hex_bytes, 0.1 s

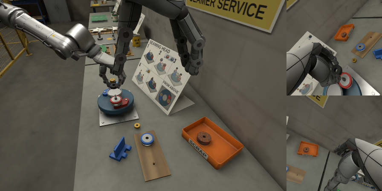R 14 124 255, 0 100 0, 100 0 8, 104, tips 9 -10 133, 25 112 135, 7 113 135, -11 113 131. L -142 389 606, 0 100 -1, -100 1 5, 27, tips 15 -28 134, 26 -71 135, 7 -72 135, -11 -47 60. Camera 1457, -1 60 80, 100 2 0

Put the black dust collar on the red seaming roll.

8018008008008008000008008008008008008008008008008008008007E180A8BF80E7FB7DDE13800800800800800800800800800800800800
